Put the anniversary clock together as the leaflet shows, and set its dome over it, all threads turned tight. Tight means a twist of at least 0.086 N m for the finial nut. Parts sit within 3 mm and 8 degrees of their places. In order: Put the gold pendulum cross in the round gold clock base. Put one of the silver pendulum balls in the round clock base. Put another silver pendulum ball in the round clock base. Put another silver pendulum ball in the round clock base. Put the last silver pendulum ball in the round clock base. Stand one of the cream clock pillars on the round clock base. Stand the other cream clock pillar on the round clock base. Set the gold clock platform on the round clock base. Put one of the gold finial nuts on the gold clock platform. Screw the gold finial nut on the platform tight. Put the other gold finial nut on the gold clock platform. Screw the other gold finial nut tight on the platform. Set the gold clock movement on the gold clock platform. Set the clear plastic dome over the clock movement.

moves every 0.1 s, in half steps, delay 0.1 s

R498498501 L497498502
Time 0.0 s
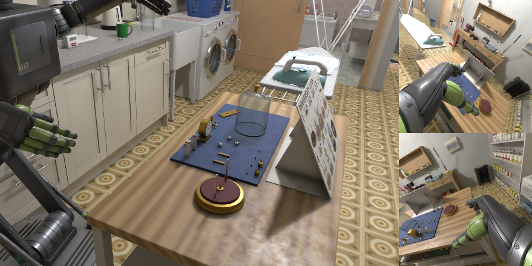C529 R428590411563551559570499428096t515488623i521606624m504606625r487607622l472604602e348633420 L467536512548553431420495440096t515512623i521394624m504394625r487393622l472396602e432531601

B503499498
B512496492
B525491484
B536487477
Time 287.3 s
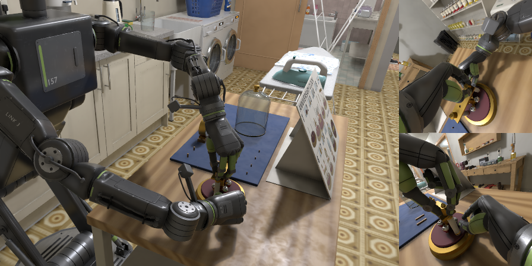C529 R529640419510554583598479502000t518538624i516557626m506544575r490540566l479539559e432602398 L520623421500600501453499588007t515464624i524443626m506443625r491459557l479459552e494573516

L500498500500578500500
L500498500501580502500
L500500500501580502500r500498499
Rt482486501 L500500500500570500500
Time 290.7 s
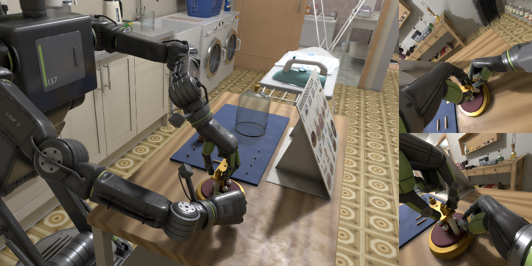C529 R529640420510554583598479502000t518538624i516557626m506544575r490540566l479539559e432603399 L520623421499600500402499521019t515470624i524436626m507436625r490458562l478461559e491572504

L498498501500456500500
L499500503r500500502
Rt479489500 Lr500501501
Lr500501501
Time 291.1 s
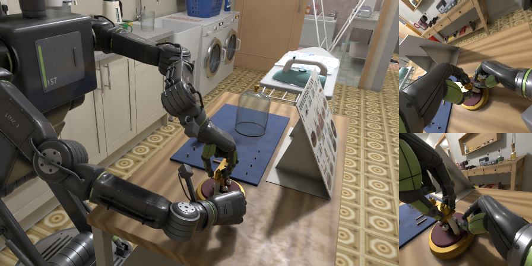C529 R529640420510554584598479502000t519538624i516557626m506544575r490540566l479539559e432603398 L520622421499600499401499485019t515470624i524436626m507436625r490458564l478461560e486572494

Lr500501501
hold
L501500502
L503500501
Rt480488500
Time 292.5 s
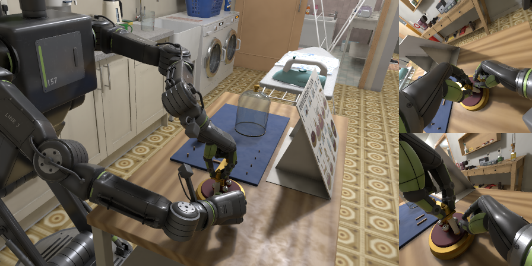C529 R529640420510554584598479502000t518538624i516557626m506544575r490540566l479539559e432603398 L520623421499600500401499486011t515467625i524440625m507442626r490460566l478461560e486572494

Rt480487500 L498500501t501489497i499506499m500502498r500500497l501500497
L498500501500506500500t500493498i500504499m500502499
L501500502500532500500r500500497
L501500502501562502500t500494498r500500497l500500498e527492554
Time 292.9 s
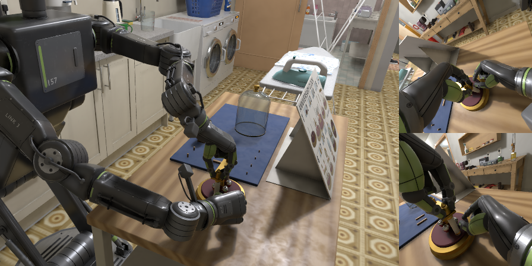C529 R529640420510554584598479502000t518538623i516557626m506544575r490540566l479539559e432603398 L520623421499600500400499491008t515465624i524442626m506441625r490460563l479461557e486572495

L501500502501586502500t500492498i499505499m500502499l500500498
L501500502500602500500t500492498m500503499r500500497l500500498
L501500502500602500500t500490497r500500497l501499498
L501500502500598500500t500489496i499505498m500504498l501499498e514498552
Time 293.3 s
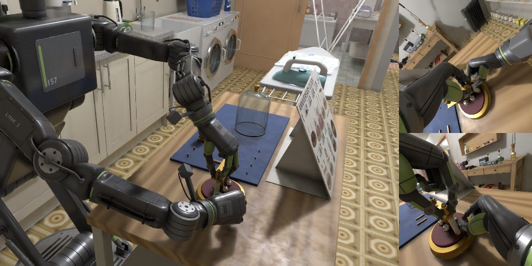C529 R529640420510554583598479502000t518538623i516557626m506544575r490540566l479539559e432603398 L520623421499600501416499554007t516465624i524443626m506442625r490460560l479461555e492572509

L500500500500590500500r500499498l500499498
L502500499500582500500i498506498l500499498
Rt480488501 L502500499500580500500t499490497r499499498
L500500500500578500500
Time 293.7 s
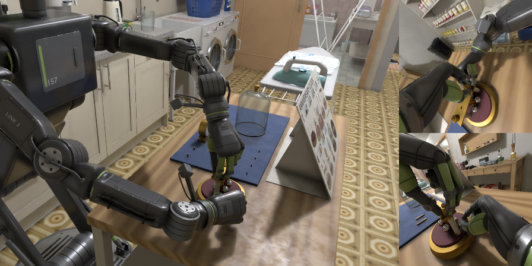C529 R529640420510554583598479502000t518538623i516557626m506544575r490540566l479539559e432603398 L520623421499600502465498594006t516464624i524443625m506442624r491459558l479459552e494572516

L500500500500578500500t499490497r499499499l500499499
L500500500500576500500
L500500500500570500500
Rt480487500 L500500500500564500500r500498499
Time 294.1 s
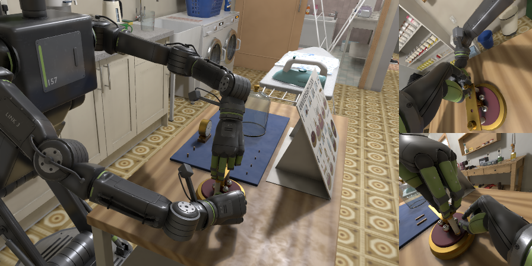C529 R529640420510554583598479502000t518538624i516557626m506544575r490540566l479539559e432602398 L520623421500600501522499598006t516464624i524443626m506442624r490458556l478458551e492576510

L500500500500550500500
L497500499499528498500
hold
hold
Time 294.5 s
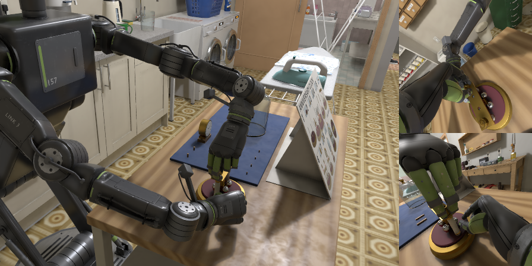C529 R529640419510554584598479502000t518538624i516557626m506544575r490540566l479539559e432603398 L520623421500600500549500587007t517464624i523442626m506442624r490457556l478458551e487573496

Rt480486500 L498500501502498499500t497491497m500502499
L500500500502494499500t499496499i500503499m500501500
L501500502500474500500t500501500i500499500m500499500
L501500502499452498500t500503500i500497500m500497500e529512573
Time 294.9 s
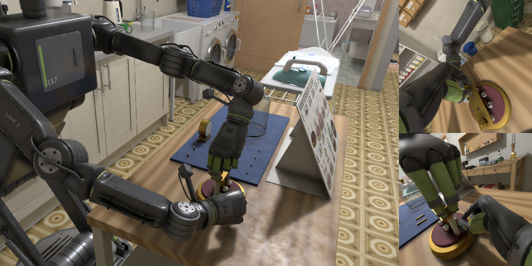C529 R529640419510554583598479502000t518538624i516557626m506544575r490540566l479539559e432603398 L520623421500600501545499589008t517465624i524443626m506442625r490457556l478458551e487573497

Rt481486500 L501500502499438498500t501504500i500494500m500495500
L499500503498430501500t501504500
L498500501498424501500m500498500
L498500501498422501500
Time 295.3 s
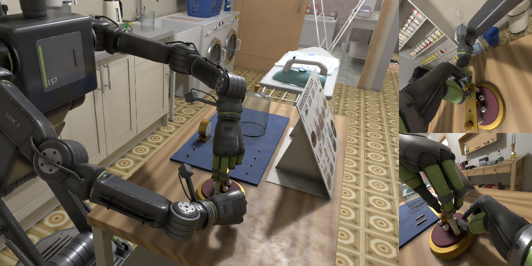C529 R529640419510554583598479502000t518538624i516557626m506544575r490540566l479539559e432603398 L520623421500600502499498600016t516469624i524437626m506437625r490457556l478458551e493575512

Rt481486500 L497500499498422501500t501502500e503502517
L498500501498422501500i499500500
L500500500499416498500t501501500
L499498498499410498500
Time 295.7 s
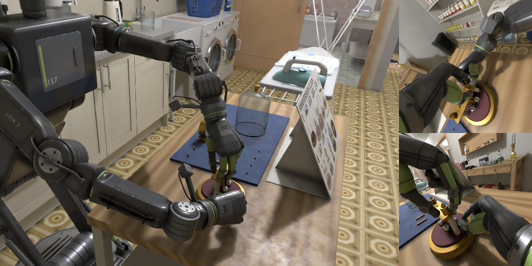C529 R529640420510554583598479502000t518538624i516557626m506544575r490540566l479539559e432603398 L520623421499600501444499583018t517471624i523437626m506437625r490457556l478458551e494574517

L499498498498400501500
L502498499498394501500t500499500
L504498502499400498500
L504498507501408497500
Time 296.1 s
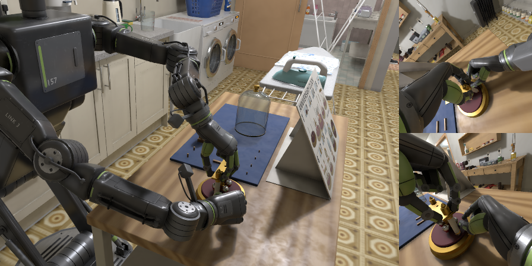C529 R529640420510554584598479502000t518538624i516557626m506544575r490540566l479539559e432603399 L519623420498600499403499524018t517470624i524437626m506437625r490457556l478458551e491573506

L504498511502434499500
Li500497500r500501501l500500501
L499500503501494502500t499500500r500502504l501502503
Lt498500500i501499500m500499500r500501503l501502505
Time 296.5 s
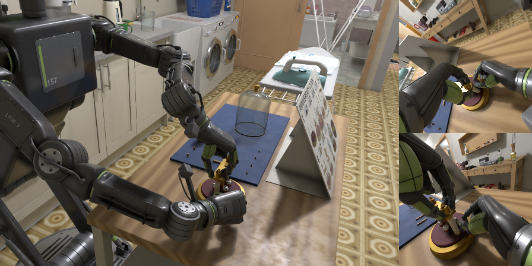C529 R529640420510554584598479502000t518538624i516557626m506544575r490540566l479539559e432603399 L520623421500600500401499486018t517470624i523436626m506437625r490457556l478458552e486574494

Li501502500m500500501r500502506l501502508
Lt498496501i500505500m500504501r500501507l500501506
L500498500498498501500i500506500
Rt480486500 Lt500496500i500506500m500505500
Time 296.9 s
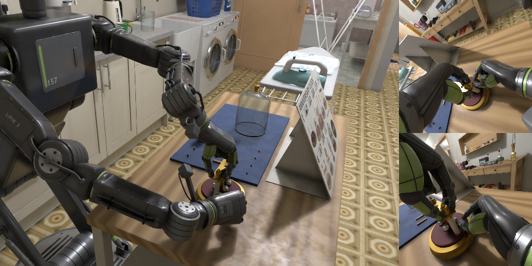C529 R529640420510554584598479502000t518538624i516557626m506544575r490540566l479539559e432603399 L520623421499600500401499485015t515468625i524438626m506439626r490460564l479461559e486574494

L498500501500502500500t500494500i500500499m500506500r500500501
Lt500497499i500501499m500501499
Lt500493498i499503499m500502498l501500499
Lt501490496i499506499m500504497r500500497l501500497
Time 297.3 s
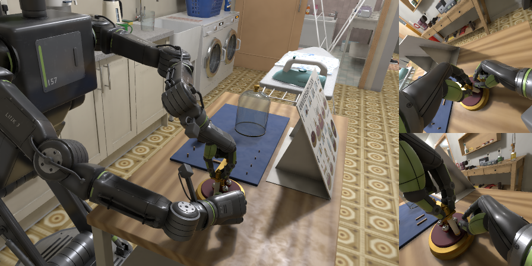C529 R529640420510554584598479502000t518537624i516557626m506544575r490540566l479539559e432603398 L520623421499600500401499486010t515466625i524440625m506442626r490460566l478461560e486574494

Lt501488496i499506498m500506497
Lt501490497r500500497
L501498502500520500500t501493498i499503499m500504499r500500497l501500497e511494519
L501498502500550500500
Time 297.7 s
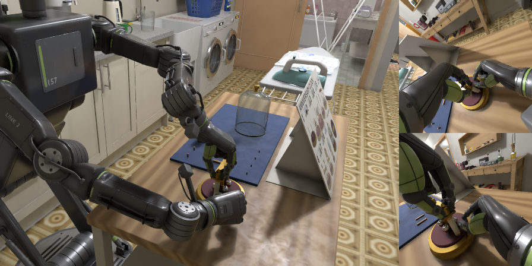C529 R529640420510554584598479502000t518537624i516557626m506544575r490540566l479539559e432603398 L520623421499600500401499488007t515464624i524442625m506442625r490460563l479461557e486574494

Rt480487500 L503498501500578500500r500500497
L503500501500596500500t499492498i500504499r500500497l500500498e530500578
L501500502500602500500
L500500500500600500500t498490497i499504499m500503498r500499497l500499498e517500560
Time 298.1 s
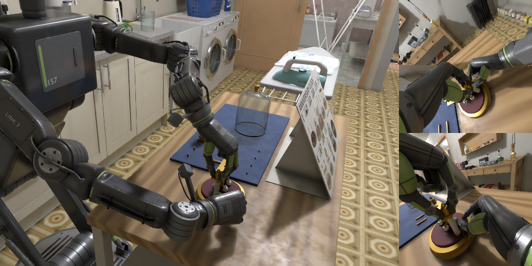C529 R529640420510554583598479502000t518538624i516557626m506544575r490540566l479539559e432603398 L520623421499600501412499547008t516465625i524442625m506443625r490460559l479461554e492573507

L500500500500594500500t499488496i499505498m500504498
L500500500500584500500l500499499e505498525
L502500499500580500500r499499499l500499499
L502500499500580500500
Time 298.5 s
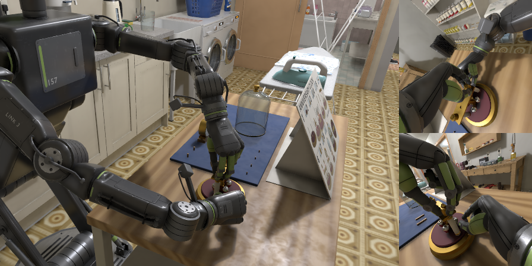C529 R529640420510554583598479502000t518538624i516557626m506544575r490540566l479539559e432603398 L520623421499600501460499592007t516464624i524442625m506442625r490459557l479460552e494573517

Rt480487500 L500500500500580500500
L500500500500578500500r500499499l500499499
L500500500500574500500
L500500500502566499500
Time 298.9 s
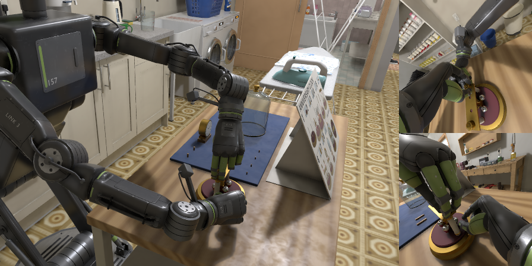C529 R529640420510554583598479502000t518538624i516557626m506544575r490540566l479539559e432603398 L520623421500600501517499598007t516464624i524442625m506442625r490458556l478458551e492576511

L498500501502556499500t498490497r500499500
L497500502500536500500
hold
hold
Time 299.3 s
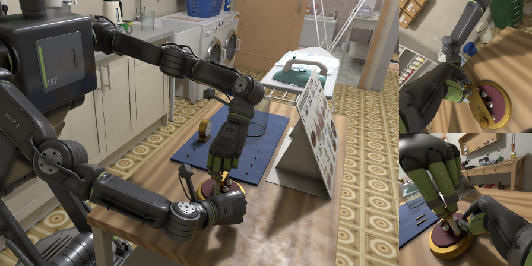C529 R529640419510554584598479502000t518538624i516557626m506544575r490540566l479539559e432603398 L521623421500600500549500587007t516464624i524442625m506442625r490457556l478458551e487573497

Rt481488500
L498500501
hold
Lt499495498i499503499m500502499
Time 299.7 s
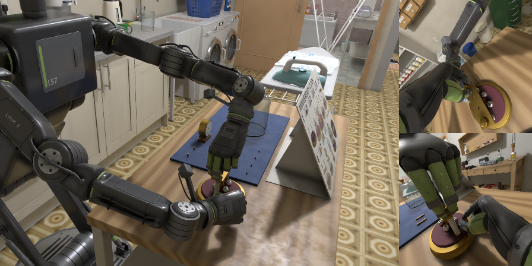C529 R529640420510554583598479502000t518538624i516557626m506544575r490540566l479539559e432603398 L520623421500600501549499587007t516464624i524442625m506442625r490457556l478458551e487573496

L498500501500498500500t500499500i500499500m500500501
L498500501500484500500t500502500i500498500m500498500
L501500502500460500500t500504500i500495500m500495500
L499500503500444500500t500504500i500495500m500494500e526514571
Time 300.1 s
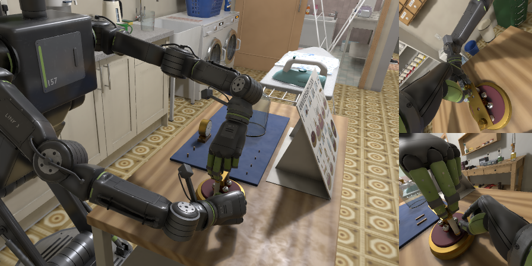C529 R529640419510554584598479502000t518538624i516557626m506544575r490540566l479539559e432603398 L520623421501600501541499591011t515466625i524440625m506441625r490457556l478458551e488574499

L499500503498432501500i500497500m500496500
L499500503497424499500
L498500501498422501500
L498500501498422501500t501501500
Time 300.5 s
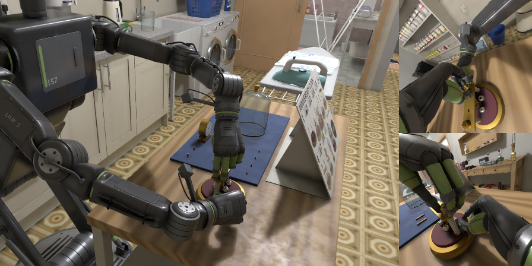C529 R529640420510554583598479502000t518538624i516557626m506544575r490540566l479539559e432603398 L520623421500600501490499600019t515470625i524437625m507434626r490457556l478458551e493575514

L500500500498422501500
L500500500498418501500m500504498
L498500501500412500500m500505498
L497500499500404500500t501501500
